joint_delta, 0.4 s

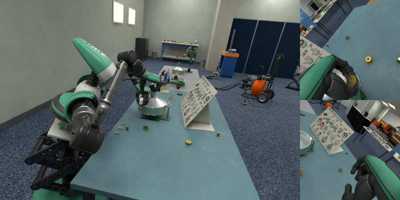R joints 142 85 -61 116 106 -97 29, 421 -306 315, 14 13 -98, 97 19 16, 15, tips 17 26 106, 17 68 107, 7 43 74, -10 40 66, -21 39 59. L joints 129 46 -82 127 91 -69 37, 446 8 129, 0 0 -100, -66 75 0, 21, tips 16 -25 124, 24 -61 125, 6 -60 125, -10 -42 57, -22 -41 51. Torso joints 81. Base. Camera 218 -1064 598, 24 90 -37, 97 -22 8

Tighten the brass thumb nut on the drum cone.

R499501499502500502500501t500500500i500500500m500500500r500500500l500500500 L440504537445616524215486t501482495i498511496m500509496r499499499l500500499 T501 B500500500
